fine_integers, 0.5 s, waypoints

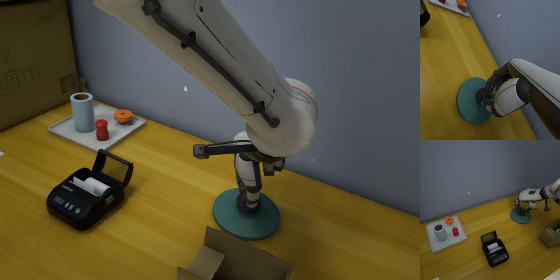R 698 -1 814, 13 -11 -99, 64 77 0, 22, tips 22 46 176, 33 89 177, 8 88 177, -14 61 80, -31 59 72. Camera 260 -281 1262, 61 58 -54, 73 -68 10
69789,-113,81432,10200,28025,-828,2159,2209,4603,17566,3332,8943,17736,808,8842,17686,-1429,6116,7971,-3102,5895,7221

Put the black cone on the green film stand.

69942,-254,80032,10130,28012,-747,700,2295,7196,16654,3091,7505,17264,803,7643,17185,-1467,6083,7976,-3028,5853,7266
